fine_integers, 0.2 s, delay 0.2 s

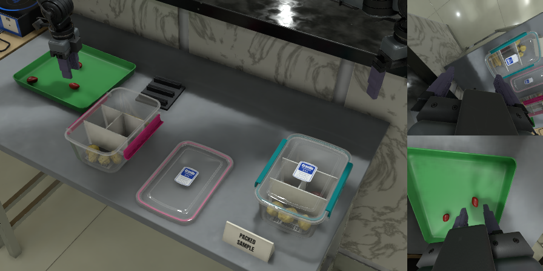R -172 -181 875, 0 0 -100, 81 -59 0, 38. L 445 458 1100, 0 0 -100, 0 -100 0, 94. Base. Camera 1132 -232 1778, -68 25 -69, 34 94 1
-17209,-18114,87546,-27981,-14205,-62,3759,44539,45767,110024,-31412,-4,2,9400,0,0,0

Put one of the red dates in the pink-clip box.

-17163,-18118,87221,-27981,-14205,-62,3759,44559,45751,109997,-31416,-3,-1,9400,-10,22,-3
